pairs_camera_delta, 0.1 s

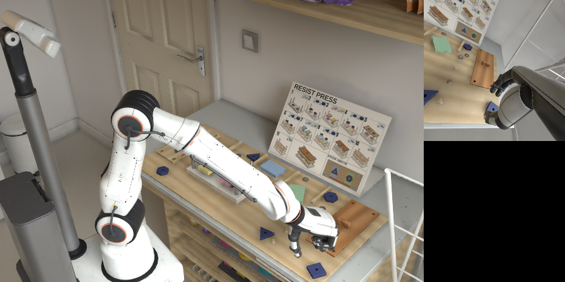R 289 315 1478, 4 82 57, 92 -25 30, 56, tips 21 28 177, 34 105 178, 9 105 178, -14 57 94, -30 55 85. Base. Camera 1185, -5 -83 -56

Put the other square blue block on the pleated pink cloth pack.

position x=+18 y=+26 z=-14 rotation rx=-0.6 ry=+5.3 rz=+2.5 grip=+1 thumb thumb_x=+0 thumb_y=+0 thumb_z=+0 index index_x=+0 index_y=+0 index_z=+0 middle middle_x=+0 middle_y=-1 middle_z=+0 ring ring_x=+0 ring_y=+0 ring_z=+0 little little_x=+0 little_y=+0 little_z=+0 | base forward=+0 left=+0 turn_left=+0.0
